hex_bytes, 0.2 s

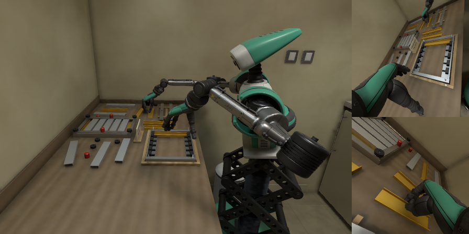R -177 555 1455, -1 100 -1, -100 -1 -3, 0, tips 15 38 125, 24 53 126, 6 54 125, -10 40 66, -21 39 60. L 33 379 781, 1 100 -1, 74 -1 -67, 96, tips 15 12 123, 21 -106 124, 4 -106 125, -13 -107 122, -28 -104 102. Base. Camera 573, 1 38 93, 100 -3 0

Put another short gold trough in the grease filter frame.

8018027DF800800800FFF80D83A7DF7F97EC7EF8008037E980180E7E87FB7FF7E5800800800800800800000800800800800800800800800800800800800800800800800800800
